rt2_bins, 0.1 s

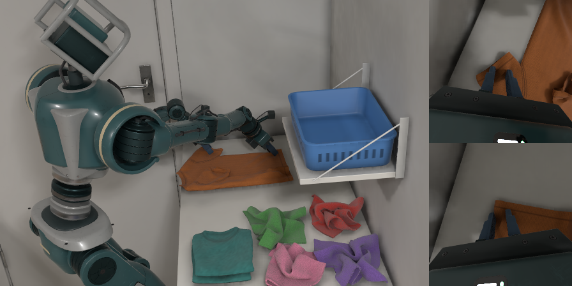R 700 -40 777, 56 -12 -82, -21 -98 0, 23. L 551 141 777, 44 -22 -87, -45 -89 0, 23. Base. Camera -594 -1406 1845, 53 70 -48, 77 -64 -8

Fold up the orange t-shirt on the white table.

0 128 128 128 128 128 128 209 128 128 129 128 128 128 208 128 128 128
